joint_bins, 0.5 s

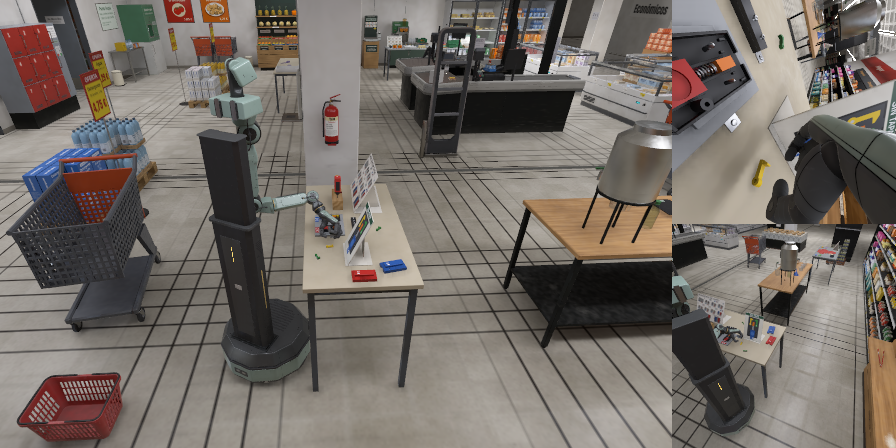R joints 48 -9 103 -44 -72 13, 213 -383 915, -59 -18 -79, 36 -93 -6, 19, tips 22 30 129, 23 83 131, 8 52 89, -13 48 79. Torso joints 823. Base. Camera -1421 -1208 2133, 77 37 -52, 43 -90 0

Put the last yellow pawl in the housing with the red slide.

127 110 133 119 170 107 42 128 128 128 128 128 128 128 128 128 128 128 128 128 128 128 128
